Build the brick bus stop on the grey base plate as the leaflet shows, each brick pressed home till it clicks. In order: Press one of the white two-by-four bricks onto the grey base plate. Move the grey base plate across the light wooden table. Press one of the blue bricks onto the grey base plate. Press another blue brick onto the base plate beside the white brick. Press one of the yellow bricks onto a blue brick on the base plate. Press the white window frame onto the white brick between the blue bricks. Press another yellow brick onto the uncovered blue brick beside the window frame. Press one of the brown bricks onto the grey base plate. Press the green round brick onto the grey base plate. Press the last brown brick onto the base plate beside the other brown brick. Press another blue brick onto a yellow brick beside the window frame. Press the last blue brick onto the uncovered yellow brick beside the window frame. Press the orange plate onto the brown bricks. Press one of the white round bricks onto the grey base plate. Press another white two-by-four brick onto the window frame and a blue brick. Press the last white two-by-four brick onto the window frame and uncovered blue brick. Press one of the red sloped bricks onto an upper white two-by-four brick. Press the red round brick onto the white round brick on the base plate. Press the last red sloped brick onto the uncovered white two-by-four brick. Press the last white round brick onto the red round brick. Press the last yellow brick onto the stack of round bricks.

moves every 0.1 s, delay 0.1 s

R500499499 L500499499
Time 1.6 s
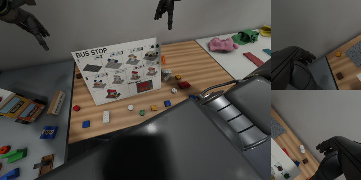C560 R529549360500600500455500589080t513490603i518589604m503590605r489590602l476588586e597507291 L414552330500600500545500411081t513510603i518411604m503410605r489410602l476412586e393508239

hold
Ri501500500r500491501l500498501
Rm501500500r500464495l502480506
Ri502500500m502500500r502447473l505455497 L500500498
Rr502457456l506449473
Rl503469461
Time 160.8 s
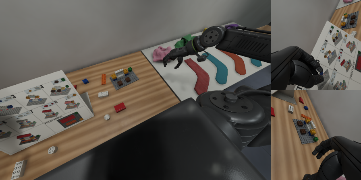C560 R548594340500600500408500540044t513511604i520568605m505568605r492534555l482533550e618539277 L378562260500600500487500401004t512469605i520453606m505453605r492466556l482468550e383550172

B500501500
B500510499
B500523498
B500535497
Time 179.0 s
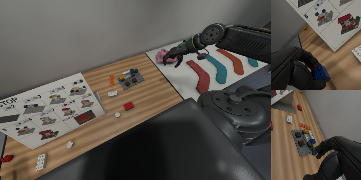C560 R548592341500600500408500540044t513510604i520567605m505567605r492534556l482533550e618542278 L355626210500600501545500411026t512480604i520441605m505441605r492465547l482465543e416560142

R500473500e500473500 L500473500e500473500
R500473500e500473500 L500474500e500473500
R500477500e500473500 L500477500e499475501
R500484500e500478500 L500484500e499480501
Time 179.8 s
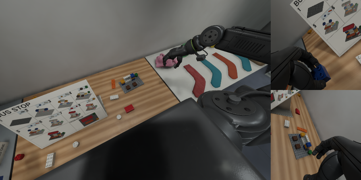C560 R548593341500600500408500540044t513510604i520567605m505567605r492534556l482533550e618542278 L355628210500600501545500411026t512480604i520441605m505441605r491464547l482465543e416561142

R501500499
B500494500
B499481501
B498468502
B497463503
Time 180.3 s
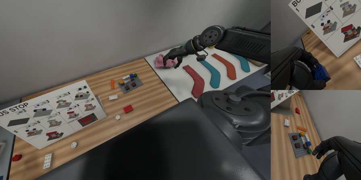C560 R549593341501600500408501540044t513510604i520567605m505567605r492534556l482533550e619541278 L356629211501600501545500411026t512480604i520441605m505441605r491464547l482465543e417561143

B498470502
R500499500 B499484501
hold
hold
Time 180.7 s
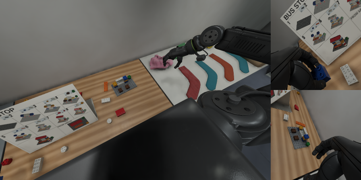C560 R547594340499600500408499540044t513510604i520567605m505567605r492534556l482533550e614541276 L354626210499600500545501411026t512480604i520441605m505441605r491464547l482465543e412560141

hold
hold
hold
hold
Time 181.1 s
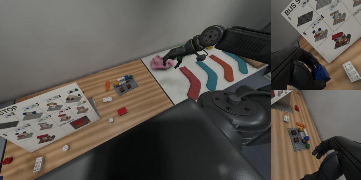C560 R548593341500600500408500540044t513510604i520567605m505567605r492534556l482533550e618541278 L355628210500600501545500411026t512480604i520441605m505441605r491464547l482465543e417561142

hold
hold
L499488499
L499472500
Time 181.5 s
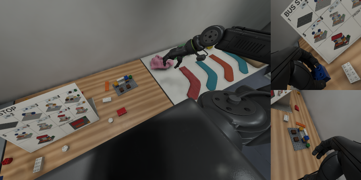C560 R548593340500600500408500540044t513510604i520567605m505567605r492534556l482533550e618541278 L355628210500600501545500411026t512480604i520441605m505441605r491464547l482465543e416560142

L498452504
L493441510e497487500
L480446524
L466458540500499500500
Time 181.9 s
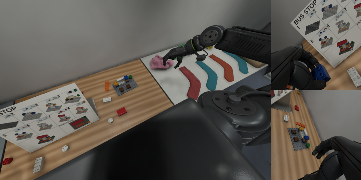C560 R548593340500600500408500540044t513510604i520567605m505567605r492534556l482533550e617541278 L353614212500600501545500411026t512480604i520441605m505441605r491464547l482465543e416557141

L454475552
L449488560
L447496564
L446498565
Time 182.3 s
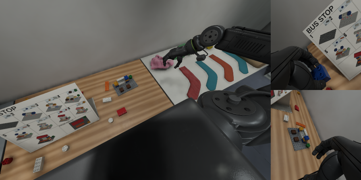C560 R548593340500600500408500540044t513510604i520567605m505567605r492534556l482533550e618541278 L340606227501600500546500411026t512480604i520441605m505441605r491464547l482465543e402554150

L446499565
L447499565500499501500
L447500564
L446500564
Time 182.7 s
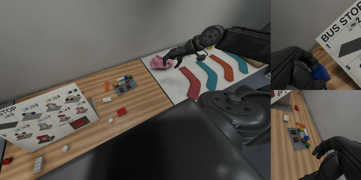C560 R548593340500600500408500540044t513510604i520567605m505567605r492534556l482533550e618541278 L323605247502600500546499411026t512480604i520441605m505441605r491464547l482465543e384552170

L446500564500499502500
L450500565e480501601
L470501567e490502591
L494502566e497500569
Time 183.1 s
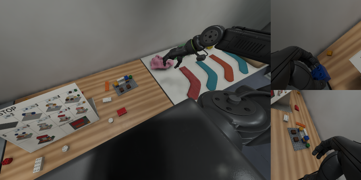C560 R548593340500600500408500540044t513510604i520567605m505567605r492534556l482533550e618541277 L307606268502600500547499411026t512480604i520441605m505441605r491464547l482465543e374552198

L524502558500499502500
L549504548t502476491m500511497
L566505539
L574506535501499501500
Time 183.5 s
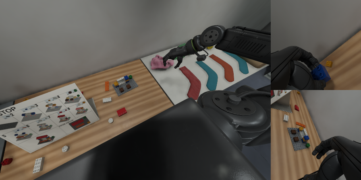C560 R548593340500600500408500540044t513510604i520567605m505567605r492534556l482533550e618541277 L313607286501600499547499412026t512480604i520441606m505441605r491464547l482465543e373551212

L577507533
L578507534e501492497
L578507534e500492508
L578507533
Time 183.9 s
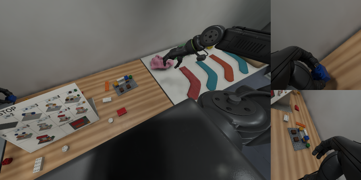C560 R548593340500600500408500540044t513510604i520567605m505567605r492534556l482533550e618541277 L337609297499600500548500412026t512479604i520441606m505440605r491464547l482465543e373548208

L577507533
L577507533500499499500
L577506533e503497536
L577506533e505498541
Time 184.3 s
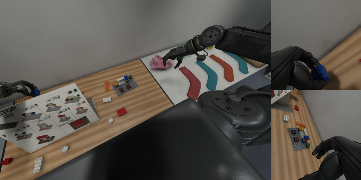C560 R548593340500600500408500540044t513510604i520567605m505567605r492534556l482533550e618541277 L358612307500600500548500412026t512479604i520441606m505440605r491464547l482465543e373547214

L577507533e507499544
L576507533e511501551
L576507533e514503553
L576507533501499500500e519503557
